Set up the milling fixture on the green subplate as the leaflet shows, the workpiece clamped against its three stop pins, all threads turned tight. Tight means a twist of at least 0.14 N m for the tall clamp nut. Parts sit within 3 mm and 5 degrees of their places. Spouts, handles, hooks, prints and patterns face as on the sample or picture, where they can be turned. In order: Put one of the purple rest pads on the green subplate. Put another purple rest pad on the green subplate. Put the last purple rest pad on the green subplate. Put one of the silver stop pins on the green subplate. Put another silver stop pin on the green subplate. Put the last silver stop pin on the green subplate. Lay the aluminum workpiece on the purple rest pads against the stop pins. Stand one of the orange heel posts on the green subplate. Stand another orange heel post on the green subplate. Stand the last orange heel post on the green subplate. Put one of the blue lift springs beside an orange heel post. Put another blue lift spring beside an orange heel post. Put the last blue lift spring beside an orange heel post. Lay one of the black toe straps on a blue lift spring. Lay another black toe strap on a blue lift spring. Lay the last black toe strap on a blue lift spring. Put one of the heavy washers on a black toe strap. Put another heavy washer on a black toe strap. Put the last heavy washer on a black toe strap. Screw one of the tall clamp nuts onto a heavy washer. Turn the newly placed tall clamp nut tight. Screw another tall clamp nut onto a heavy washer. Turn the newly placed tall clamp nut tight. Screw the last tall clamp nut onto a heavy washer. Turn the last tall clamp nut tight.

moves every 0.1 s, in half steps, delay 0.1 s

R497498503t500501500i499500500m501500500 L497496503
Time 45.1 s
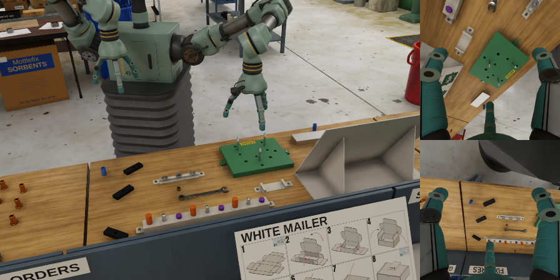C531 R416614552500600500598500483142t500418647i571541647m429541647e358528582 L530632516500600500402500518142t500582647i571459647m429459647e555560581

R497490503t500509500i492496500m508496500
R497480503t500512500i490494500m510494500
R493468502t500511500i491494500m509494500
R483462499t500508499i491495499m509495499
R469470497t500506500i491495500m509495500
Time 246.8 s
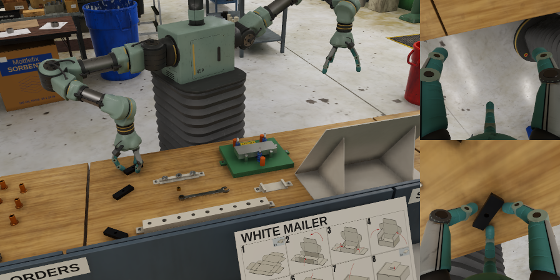C531 R424686526500600500427500568048t500468647i528516646m473516647e362606551 L632632623500600500417500444142t500582647i571459647m429459647e606560687

Ri496498500
Rt500506500i496498500m505497500
Rt500506500i496498500m505497500
Rt500501500i496498500
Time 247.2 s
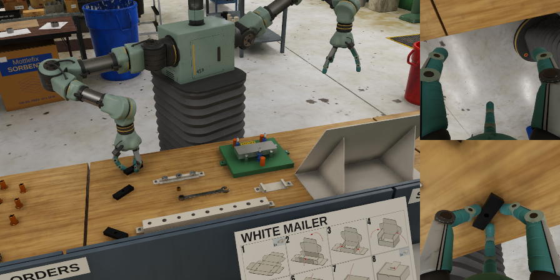C531 R424686526500600500427500568036t500475647i524514646m478513647e362606551 L633632623500600500417500444142t500582647i571459647m429459647e606560687

Ri496497500m500500499
Ri496497500m499500499
Ri496497500
Ri495497500
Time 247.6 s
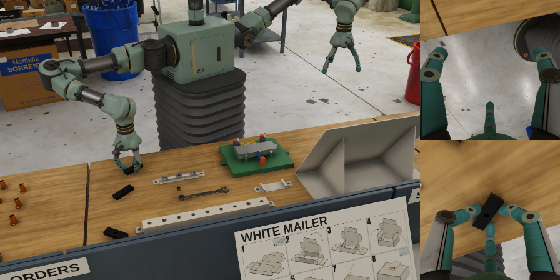C531 R424686526500600500427500569033t500474647i520512647m479513646e362606552 L632632623500600500417500444142t500582647i571459647m429459647e606560687

Rt500503499i498498499m501499500
Rt500506498i495496497m505496498
Rt500508497i494495496m507495497
hold
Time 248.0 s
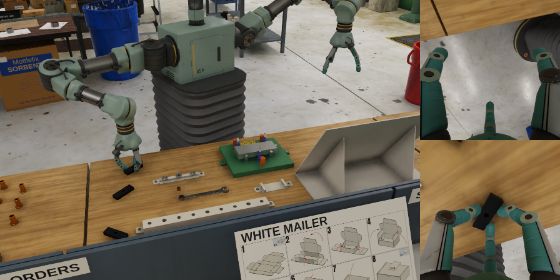C531 R424686526500600500427500568030t500475647i517511646m480512646e362606551 L633632623500600500417500444142t500582647i571459647m429459647e606560687

Ri496495498m504496499
Rm502497500
hold
Ri498494498m501496499
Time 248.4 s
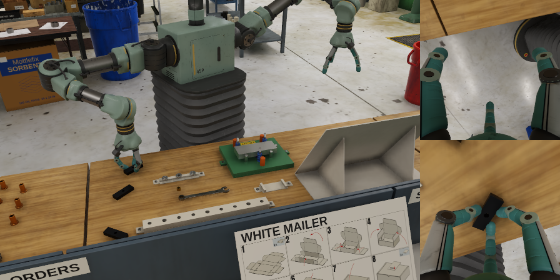C531 R424686526500600500427500568027t500475647i516511646m483512646e362606551 L632632623500600500417500444142t500582647i571459647m429459647e606560687

hold
R499490502
R499478502
R503464500
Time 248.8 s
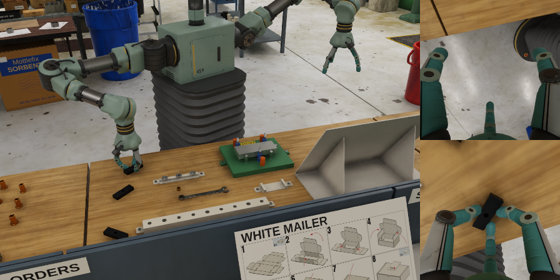C531 R424686526500600501427500568027t500475647i516511646m483512646e362606552 L632632623500600500417500444142t500582647i571459647m429459647e606560687

R508456499
R518458500500498500500
R531466500500494500500
R551474499500488500500i499494499m500495499
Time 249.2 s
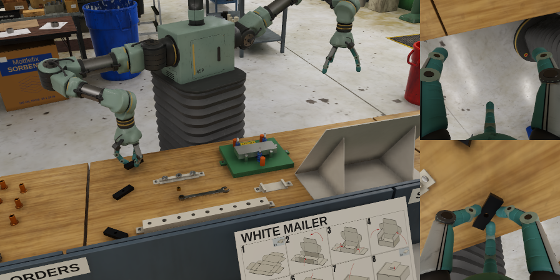C531 R426680526500600500427500568027t500475647i516511646m483511646e362606552 L632632623500600500417500444142t500582647i571459647m429459647e606560687

R570480494500484500500
R593480493500478500500
R613478491500474500500e590496385
R627474490498472499500e611490379
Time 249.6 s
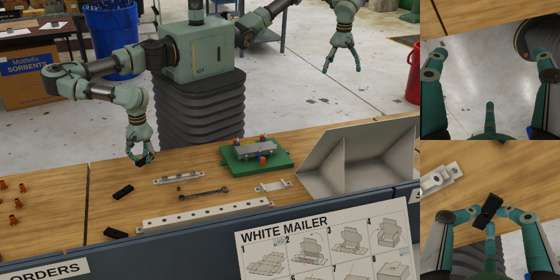C531 R438677525500600500420500561028t500475647i516510646m482511646e368606541 L632632623500600500417500444142t500582647i571459647m429459647e606560687

R633472489498470499500e624484382
R633474489498470499500
R631474491500470500500
R631472491501470498500
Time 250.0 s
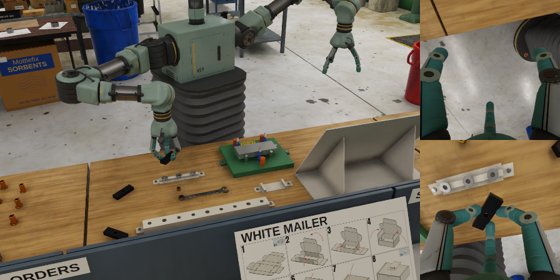C531 R460673523500600500411500546028t500475647i516510646m482511646e388605522 L633632623500600500417500444142t500582647i571459647m429459647e606559687

R633472492501470498500
R632472499500470497500
R631472509498470499500
R627472527498470499500
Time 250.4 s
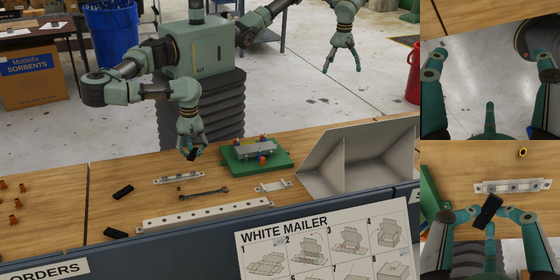C531 R483669521500600500404500530028t500475647i516510646m482511646e411603509 L633632623500600500417500444142t500582647i571459647m429459647e606559687

R624472543500470500500
R620472557500470500500
R616472564501470498500
R613472568500470497500
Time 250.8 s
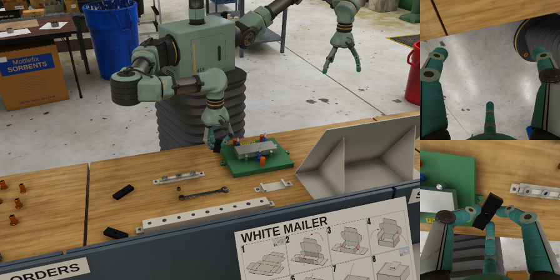C531 R504664528499600500401499512028t500475647i516510646m482511646e435600504 L633632623500600500417500444142t500582647i571459647m429459647e606559687

R613474568500470497500
R612474569500470497500
R613472568501470498500
R609474566500470500500
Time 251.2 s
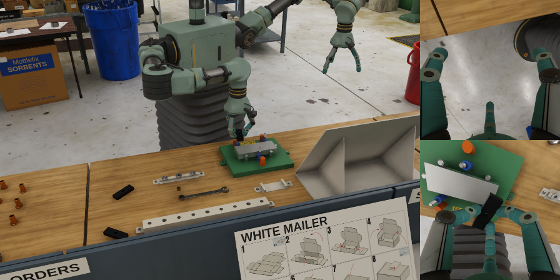C531 R521661538500600500400500497028t500475647i516510646m482511646e459597506 L633632623500600500417500444142t500582647i571459647m429459647e606559687

R602474563500472500500
R588482554498476499500
R570490544500482497500
R551508533501486498500
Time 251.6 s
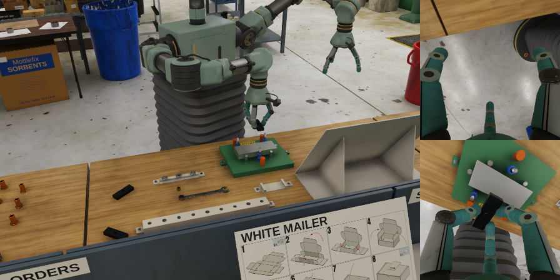C531 R541657550499600500402499479028t500475647i516510646m482511646e479593512 L633632623500600500417500444142t500582647i571459647m429459647e606559687

R530528520
R515544510
R505546504
R500536503
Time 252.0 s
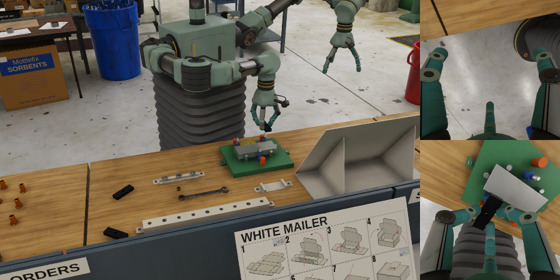C531 R547662553499600500403500474028t500475647i516510646m482511646e487596516 L633632623500600500417500444142t500582647i571459647m429459647e606559687

R499520502
hold
hold
hold
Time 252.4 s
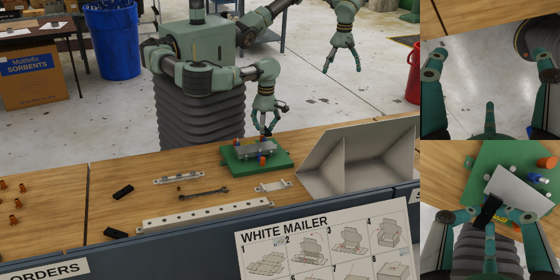C531 R547666553500600500403500474028t500475647i516510646m482511646e488599516 L633632623500600500417500444142t500582647i571459647m429459647e606559687

hold
hold
R494496500
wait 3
R497496500498502499500
R498498499
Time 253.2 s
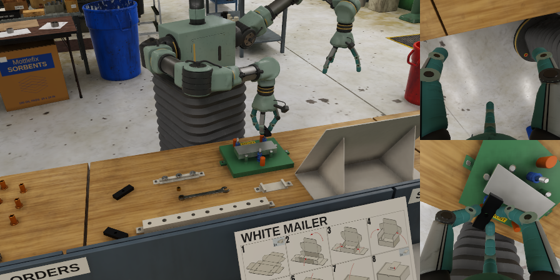C531 R547666553500600500403500475028t500475647i516510646m482511646e487599516 L633632623500600500417500444142t500582647i571459647m429459647e606559687

R498498499500504500500
R498498499500502500500
R497498500
hold
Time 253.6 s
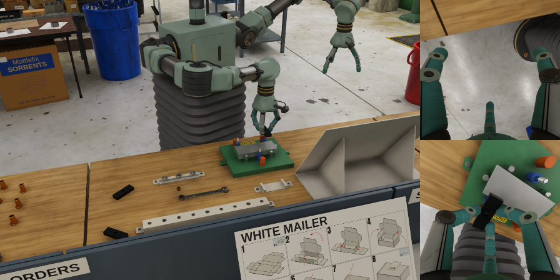C531 R547666553500600500403500476028t500475647i516510646m482511646e487599516 L633632623500600500417500444142t500582647i571459647m429459647e606559687

hold
R496500502
R497502500
R497506500
R497506500
hold
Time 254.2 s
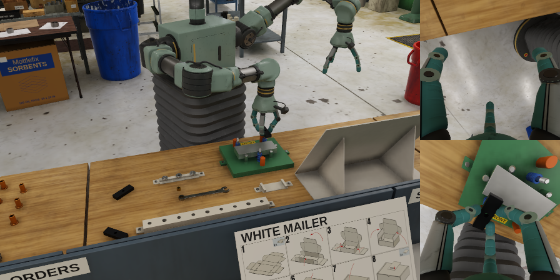C531 R547667553500600500403500476028t500475647i516510646m482511646e487600516 L633632623500600500417500444142t500582647i571459647m429459647e606559687

hold
hold
R499504502
R499510502
R497516500
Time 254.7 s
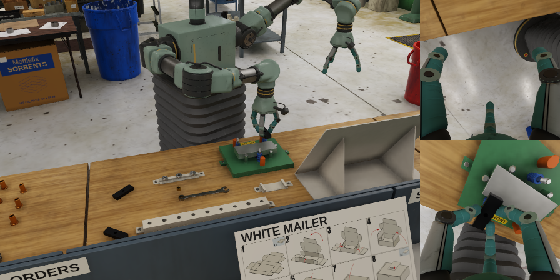C531 R547668553500600500403500476028t500475647i516510646m482511646e487601516 L633632623500600500417500444142t500582647i571459647m429459647e606559687

R497518500
R497518500
R496516502
R496510502
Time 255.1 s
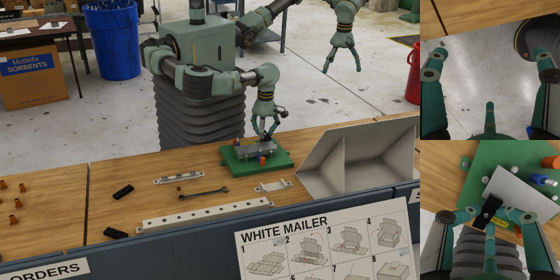C531 R547672553500600500403500476028t500475647i516510646m482511646e488603516 L633632623500600500417500444142t500582647i571459647m429459647e606559687

hold
R497498500
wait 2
Rt500504499i499497500m500498500
Rt500499500i499500500m501500500
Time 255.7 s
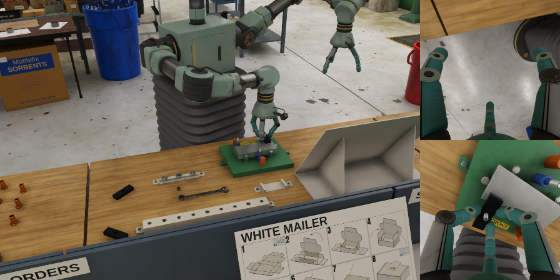C531 R547673553500600500403500476028t500475647i516510646m482511646e488604516 L633632623500600500417500444142t500582647i571459647m429459647e606559687

Rt500499500i501501500m499501500
Rt500498500i503501500m497501500
Rt500497500i504502500m496502500
Rt500493499i510505500m492504500
Rt500495499
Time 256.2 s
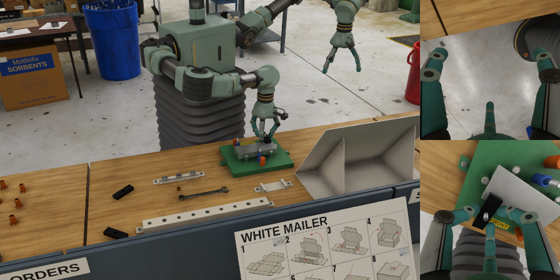C531 R547673553500600500403500476033t500472647i518512646m480512646e488604516 L633632623500600500417500444142t500582647i571459647m429459647e606559687

Rt500498499i507503500m494503500
Rm497501501
Rt500501500
hold
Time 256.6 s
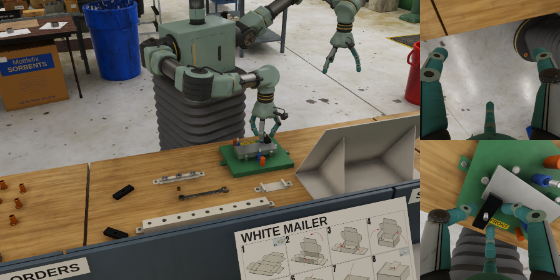C531 R547673553500600500403500476047t500467646i526516646m474516646e488604516 L633632623500600500417500444142t500582647i571459647m429459647e606559687

Rm499500500
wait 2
R497490500
R497476500
R493460499
R487450497
R474452491500504500500
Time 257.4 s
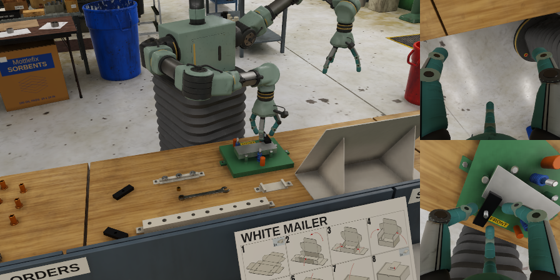C531 R547670553500600500403500476048t500468646i527516647m472516647e487602516 L633632623500600500417500444142t500582647i571459647m429459647e606559687

R460466482500508500500
R438482471500512500500
R419496463500516500500
R401500453500520500500
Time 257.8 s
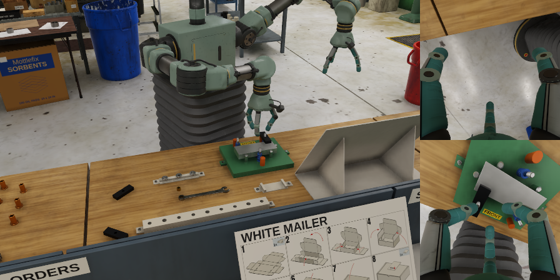C531 R542664550500600500402500479048t500468646i527516647m472516647e482598513 L633632623500600500417500444142t500582647i571459647m429459647e606559687

R388504447500524500500
R379504442500526500500
R375506441500526500500
R373506442500526500500
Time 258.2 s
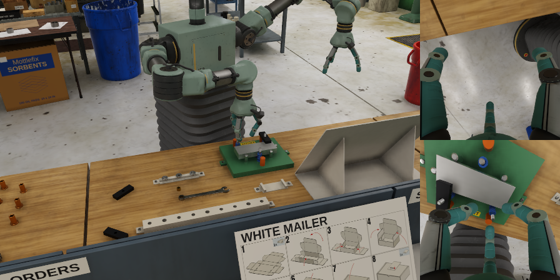C531 R524665542501600500400500492048t500468646i527516647m472516647e463598507 L633632623500600500417500444142t500582647i571459647m429459647e606559687

R373506442502526501500
R373506442500528503500
R373506439500528503500
R375506441499526502500
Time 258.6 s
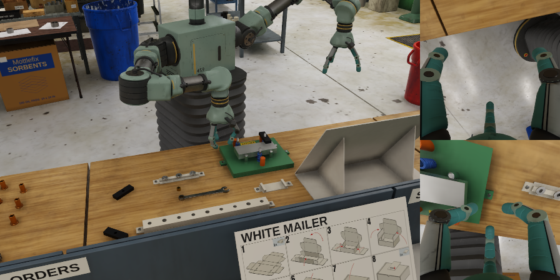C531 R503666532501600500400500508048t500468646i527516647m472516647e439600504 L633632623500600500417500444142t500582647i571459647m429459647e606559687

R375504441500526500500
R375504441500526500500
R375506441500528500500
R375506441500526500500
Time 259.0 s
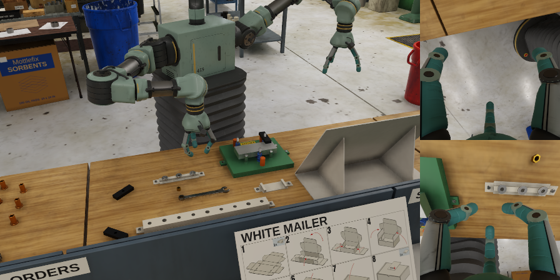C531 R485667523500600500402500521048t500468646i527516647m472516647e413600509 L633632623500600500417500444142t500582647i571459647m429459647e606559687

R375506441499526502500
R375506441499526502500
R375506441499528502500
R376506442500526500500
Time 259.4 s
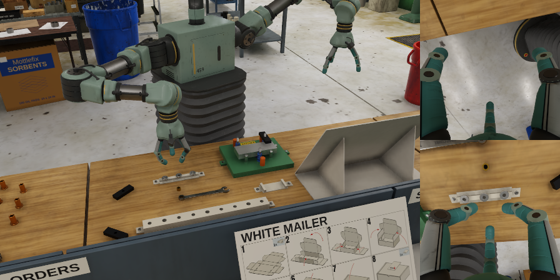C531 R462669511500600500407500538048t500468646i527516647m472516647e392602519 L633632623500600500417500444142t500582647i571459647m429459647e606559687

R376504442500526500500
R378504443500526500500
R382504444499526502500
R395506450499522502500
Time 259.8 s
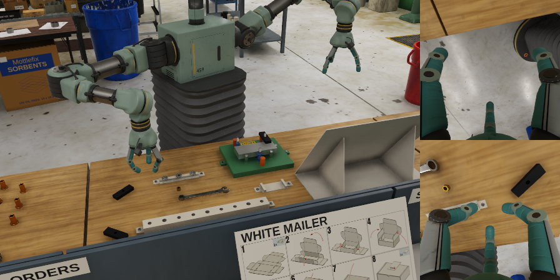C531 R441670501501600501415500552048t500468646i527516647m472516647e377604531 L632632623500600500417500444142t500582647i571459647m429459647e606559687

R412508459499518502500
R434516470499514502500
R454530480
R471540488
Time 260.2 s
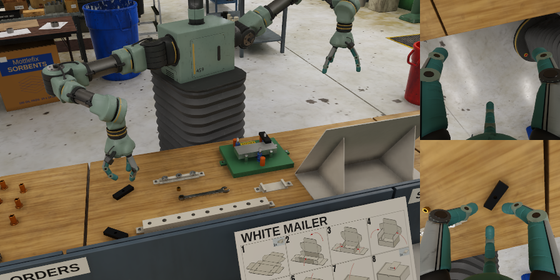C531 R425672493500600500421500562048t500468646i527516647m472516647e371605538 L632632623500600500417500444142t500582647i571459647m429459647e606559687

R485544495500502500500
R494534500
R499520502
hold
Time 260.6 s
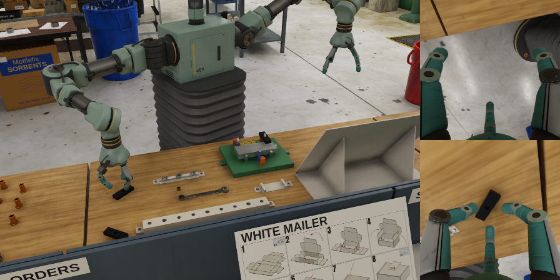C531 R421679491500600500423500563048t500468646i527516647m472516647e371606538 L632632623500600500417500444142t500582647i571459647m429459647e606559687

hold
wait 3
R502498504
hold
hold
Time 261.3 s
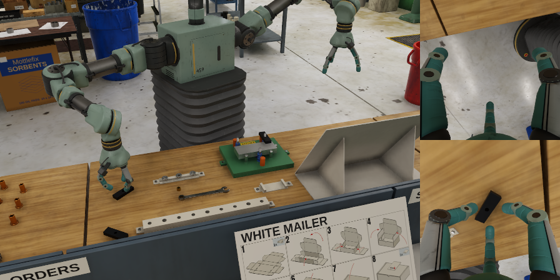C531 R421680491500600500423500563048t500468646i527516647m472516647e371606538 L632632623500600500417500444142t500582647i571459647m429459647e606559687

hold
hold
R500508503
R502520504
R500526506
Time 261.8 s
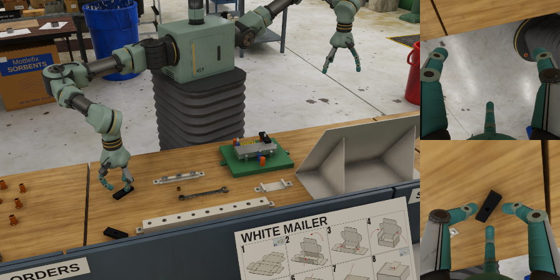C531 R422680491500600500423500563048t500468646i527516647m472516647e371606538 L632632623500600500417500444142t500582647i571459647m429459647e606559687

R499524504
R497518503
R499516502
hold
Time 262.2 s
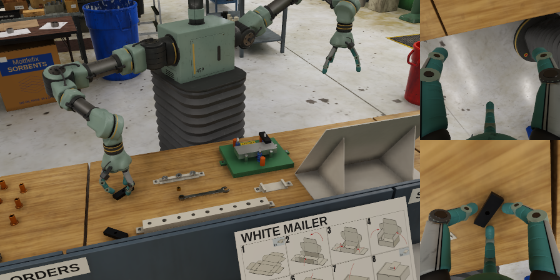C531 R422684492500600500423500563048t500468646i527516647m472516647e371606537 L632632623500600500417500444142t500582647i571459647m429459647e606559687

R500504503
hold
hold
hold
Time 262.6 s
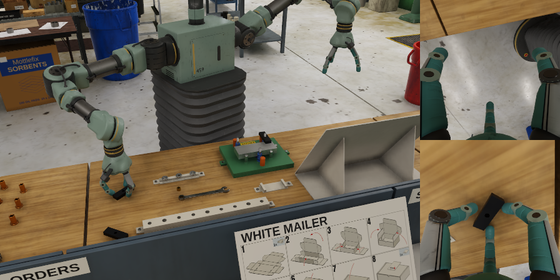C531 R422686492500600500423500563048t500468646i527516647m472516647e372606537 L632632623500600500417500444142t500582647i571459647m429459647e606559687

Rt500504500i497498500m504498500
Ri496498500
Rt500504500i496498500m504498500
Rt500504500i496498500m504498500
Rt500504500i496497500m504498500
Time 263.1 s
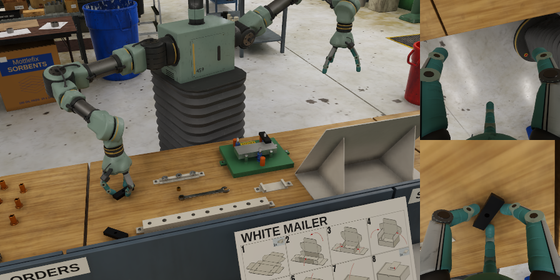C531 R422686492500600500423500563040t500472646i524514647m475514647e372606537 L632632623500600500417500444142t500582647i571459647m429459647e606559687

Rt500504500i496497500m504497500
Rt500504500i496497500m504497500
Rt500499500i501500500m505497500
Rt500499500m505497500
Rm505496500
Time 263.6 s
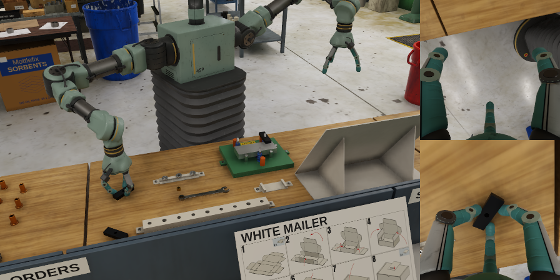C531 R422686492500600500423500563033t500475647i521512647m480512647e372606537 L632632623500600500417500444142t500582647i571459647m429459647e606559687

Rt500505498i495497498m503497498
Rt500509497i491494496m505496496
Ri491495497
Ri495496499
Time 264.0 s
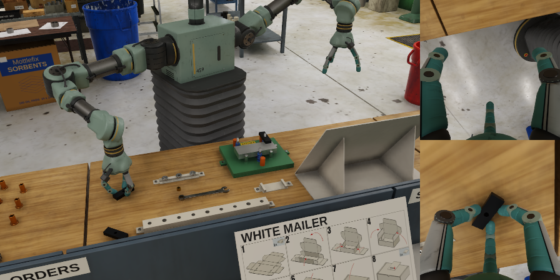C531 R422686492500600500423500563029t500475646i519512646m483511646e372606537 L632632623500600500417500444142t500582647i571459647m429459647e606559687

Rt500506498i498496499m502495498
Ri500495499
Rm501494499
hold
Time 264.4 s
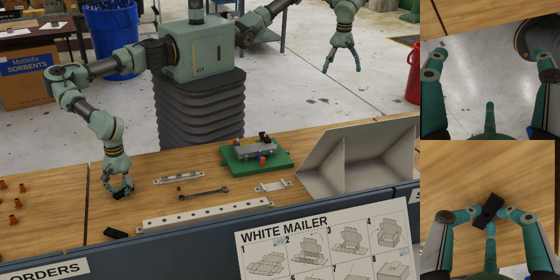C531 R422686492500600500423500563026t500475646i516512646m485511645e372606537 L632632623500600500417500444142t500582647i571459647m429459647e606559687

hold
R499484502
R502470501t500507498i500494499m500495499
R505456504500498500500
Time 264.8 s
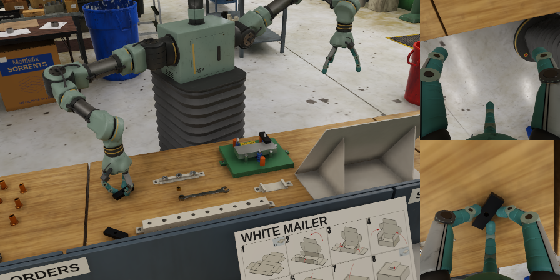C531 R422686492500600500423500563027t500475647i517511645m484510646e372606537 L632632623500600500417500444142t500582647i571459647m429459647e606559687

R513454509
R524462515500494500500
R537472524500490500500
R557478532500484500500
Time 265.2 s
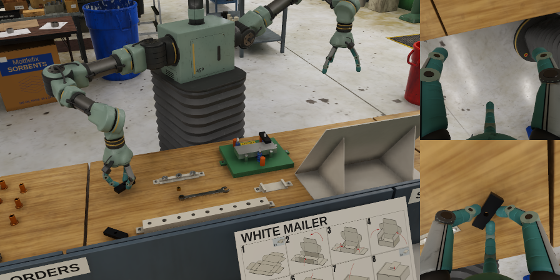C531 R424680493500600500422500562027t500474647i517510645m484510646e371606538 L632632623500600500417500444142t500582647i571459647m429459647e606559687

R574480542500478500500
R594480553500474500500e539492457 Le502500494
R608480561500470500500
R616478567500468500500
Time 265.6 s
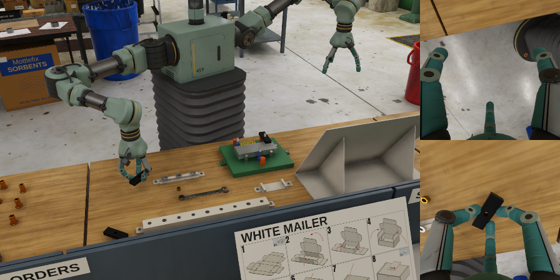C531 R437676500500600500414500551027t500474647i517510645m484510646e375605534 L632632623500600500417500444142t500582647i571459647m429459647e606559687

R619478567500468500500
R620478568500468500500
R619478567500468500500
R618478569501466498500e612484430 Le501500496
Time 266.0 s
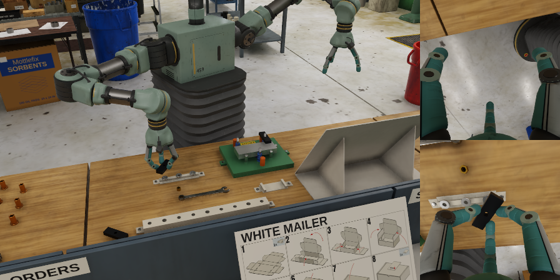C531 R457673511499600500406500534027t500474647i517510645m484510646e387604523 L633632623500600500417500444142t500582647i571459647m429459647e606559687

R618478569501466498500
R618478569500466497500
R618476569500468497500
R618478569501468498500
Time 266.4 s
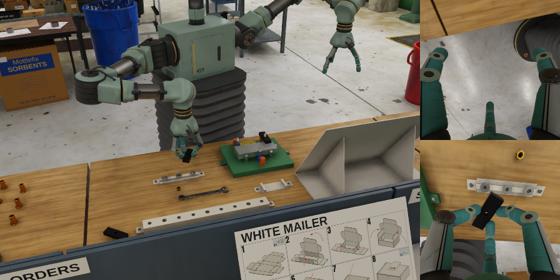C531 R477670523500600500401500515027t500474647i517510645m484510646e406601511 L633632623500600500417500444142t500582647i571459647m429459647e606559687

R618478569501468498500
R619478567500466500500
R617478566500466500500
R613478565500468500500
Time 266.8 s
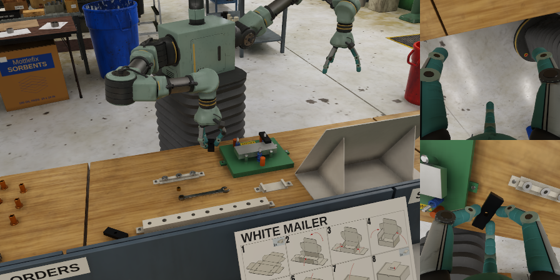C531 R498667534500600500400500496027t500474647i517510645m484510646e431599505 L633632623500600500417500444142t500582647i571459647m429459647e606559687

R606480561501470498500
R587482553500476497500
R566486540500482497500
R543492526500488497500
